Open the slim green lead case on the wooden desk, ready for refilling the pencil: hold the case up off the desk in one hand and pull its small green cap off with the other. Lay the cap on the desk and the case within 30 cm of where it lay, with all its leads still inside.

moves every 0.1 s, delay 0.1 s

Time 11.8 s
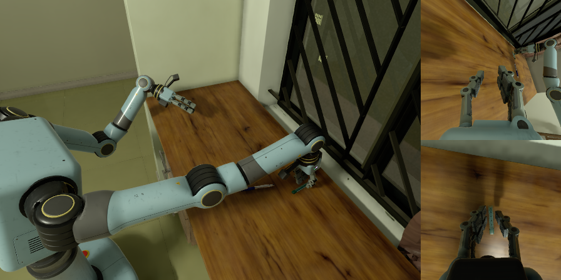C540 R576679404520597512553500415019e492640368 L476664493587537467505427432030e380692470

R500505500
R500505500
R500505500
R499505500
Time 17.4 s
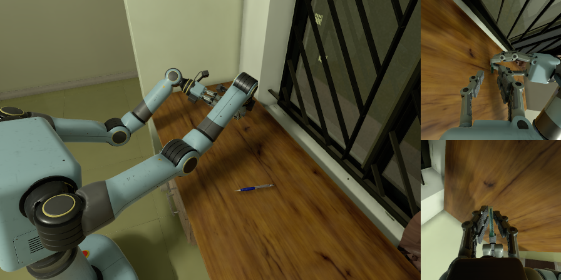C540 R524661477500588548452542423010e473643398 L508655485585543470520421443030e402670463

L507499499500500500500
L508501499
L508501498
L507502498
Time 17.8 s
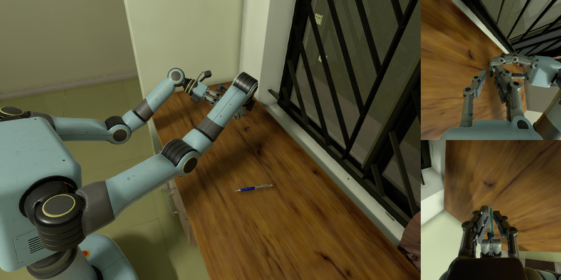C540 R524661477500588548452542423010e473643398 L511655485585543470521420443018e403668463

L504501498
L502500499
hold
hold
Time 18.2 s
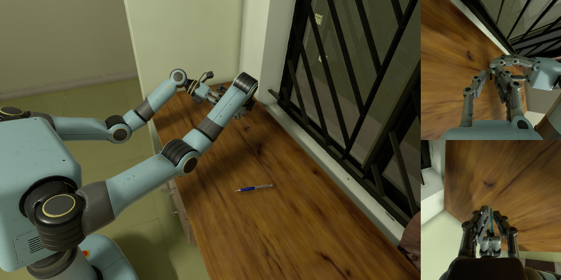C540 R524661477500588548452542423010e473643398 L513655484585543470521421443018e404667463

hold
L499500500500500500482
hold
hold
hold
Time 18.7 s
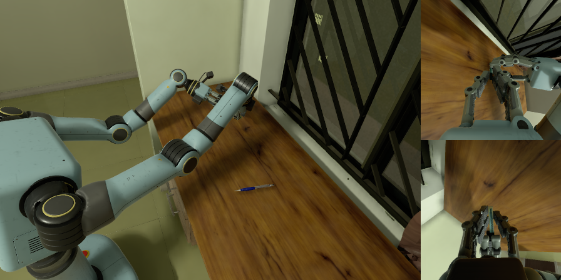C540 R524661477499588548452542423010e473643398 L513656484585543470521420443008e404667463

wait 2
L499499500
L497498501
L494497502
L491495503
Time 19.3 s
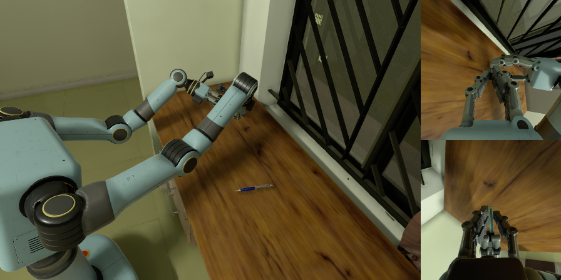C540 R524661477499588548452542423010e473643398 L513656484585543470521421443006e404667463

R502500498500501500500 L489494504
L487492504
L486492505
L489493503
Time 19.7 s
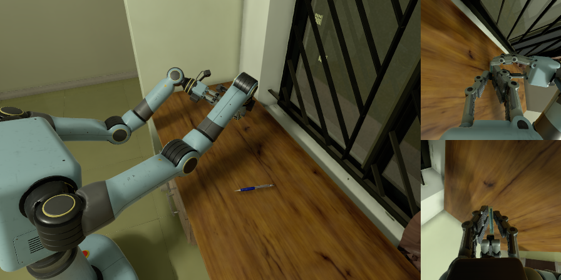C540 R524662477499587548451542423010e473643398 L509654486585543471521421443006e402669464

L492496502
L496498501
hold
hold
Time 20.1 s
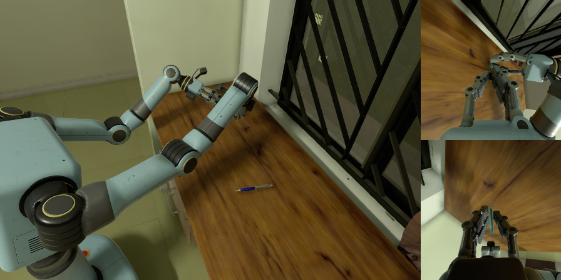C540 R524661477499588548452542423010e473643398 L506652487585543471521421443006e401670465

hold
R505501492498497498500 L494502507502500502500
R511504483495495496500 L487507515504500505500
R519508471491491493500 L479513526506500508500
R524511464487489491500 L474518534508501511500
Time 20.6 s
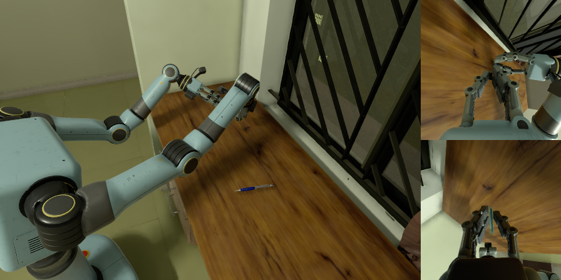C540 R526662474500589546455541421010e474643397 L504654490584547472523423441006e401670466

R529513458485487490500 L469521541510501513500
R530515455483486489500 L466523543511501515500
R530517455482484487500 L465525544512500517500
R528518458482483487500 L466527543513500518500
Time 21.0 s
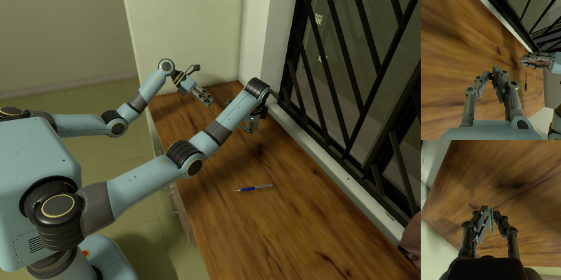C540 R537668459505596529475529408010e477641393 L492662505574563478534435432006e396668475

R524520464482484487500 L469526539514500518500
R520521470483485488500 L473526533513501517500
R515521479487489491500 L480524524510500514500
R510520486492493494500 L486521516507500509500
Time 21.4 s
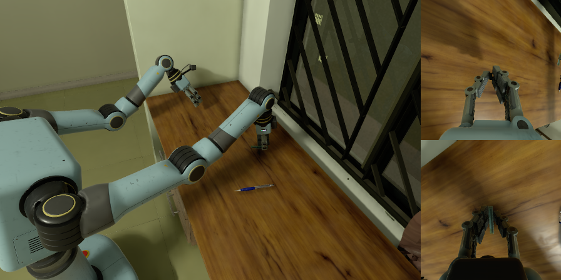C540 R547675444518598509500509400010e479645391 L479672521557582490547458422006e394664480

R505515493 L493514508
R501510497 L497509503
hold
hold
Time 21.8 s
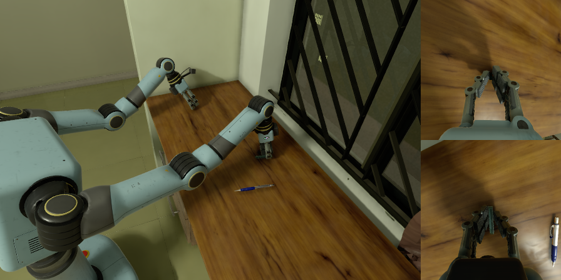C540 R550682440523597503507502400010e478650390 L476679525550586495550466420006e393665481

hold
L500500500500500501500
hold
L500501500
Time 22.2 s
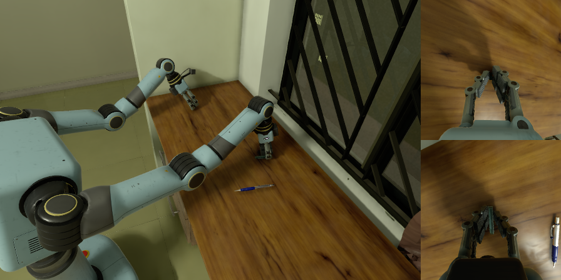C540 R550682440523597503507502400010e478650390 L476679525550587495550467420006e393665481

L499503499
L499505499
L500499500
hold
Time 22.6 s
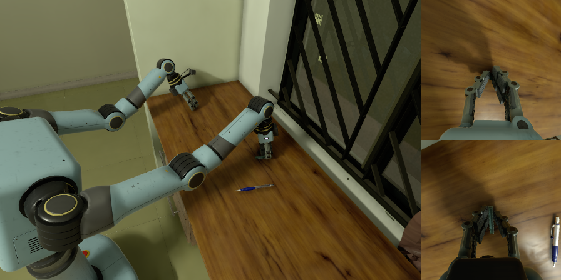C540 R550682440523597503507502400010e478650390 L476680525550587495550467420006e393665480

hold
hold
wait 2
R500499500500500500526 L499499499500500500516
hold
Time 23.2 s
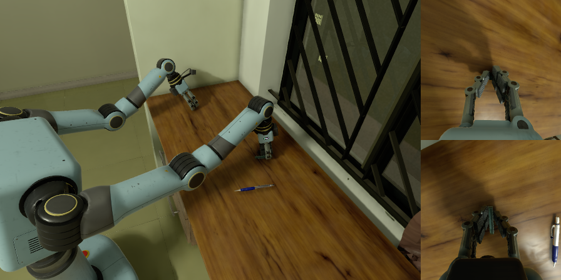C540 R550682440523597503507502400010e478650390 L476680525549587495550467420006e393664480

hold
L500499500
hold
R499497499 L499497500
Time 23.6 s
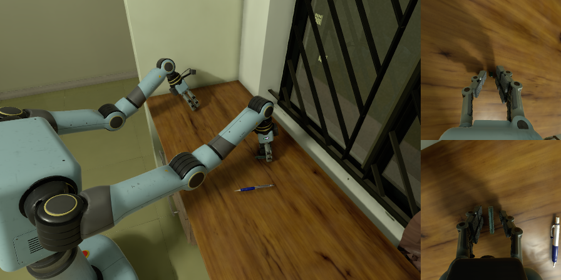C540 R550682440523597503507502400036e478650390 L476680525549587495550467420022e393665480

R499493499 L498494500
R498485499 L496486500
R497475499 L494477500
R496466499 L492468500
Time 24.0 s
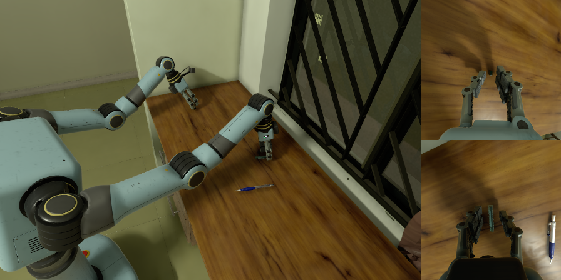C540 R550680440523597503507502400036e478649391 L475678525549587495550467420022e393664481

R495460499 L491463501
R495464500 L491465501
R496471499 L493472501
R498482499 L496483500
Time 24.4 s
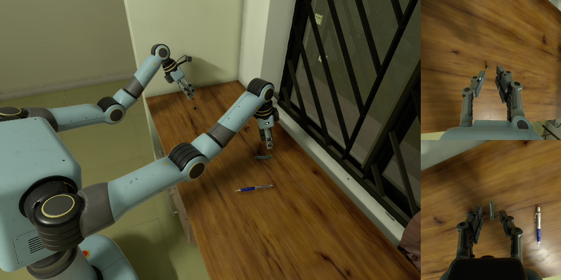C540 R548664440523597503507502400036e479641392 L471663526549587495550467420022e394658483

hold
hold
L499500500
R499499500
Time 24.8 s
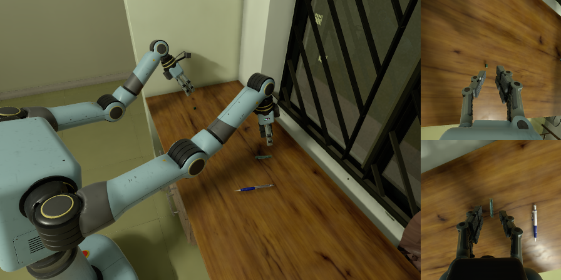C540 R548661440523597503507501400036e479638392 L471660526549587495550467420022e394655484

hold
hold
hold
hold
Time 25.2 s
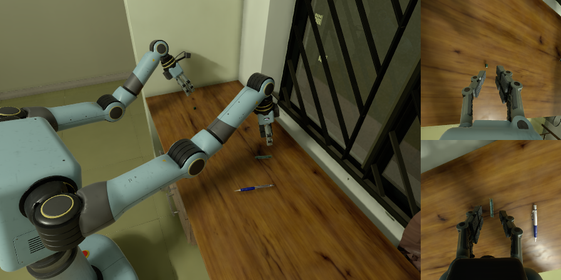C540 R548661440523597503507502400036e479638392 L471660526549587495550467420022e394656484

hold
hold
hold
hold
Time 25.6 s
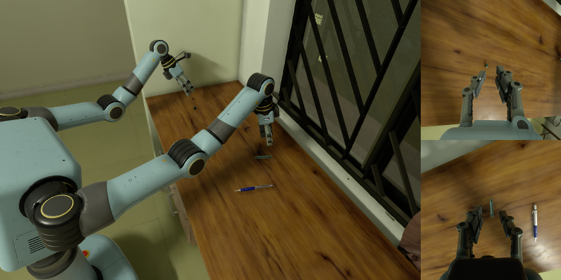C540 R548661440523597503507502400036e479638392 L471660526549587495550467420022e394656484

hold
hold
hold
hold
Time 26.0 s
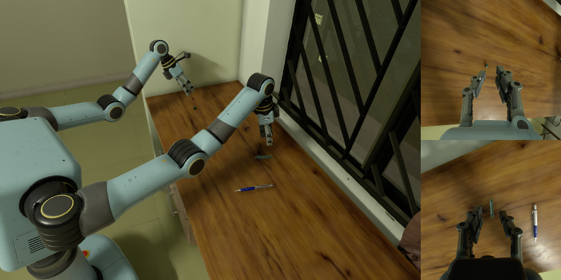C540 R548661440523597503507502400036e479638392 L471660526549587495550467420022e394656484

done
